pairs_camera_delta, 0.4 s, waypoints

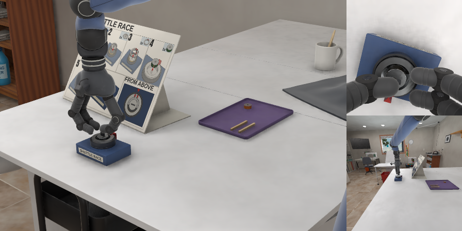R -198 43 1534, 2 93 38, -89 -16 43, 13, tips 0 -18 157, 15 17 160, -15 17 160. Base. Camera 685, -1 -92 -38

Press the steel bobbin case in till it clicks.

position x=+0 y=+11 z=+4 rotation rx=+0.0 ry=-0.1 rz=+0.0 grip=+1 thumb thumb_x=+0 thumb_y=+0 thumb_z=+2 index index_x=+0 index_y=+0 index_z=+0 middle middle_x=+0 middle_y=+0 middle_z=+0 | base forward=+0 left=+0 turn_left=-0.1
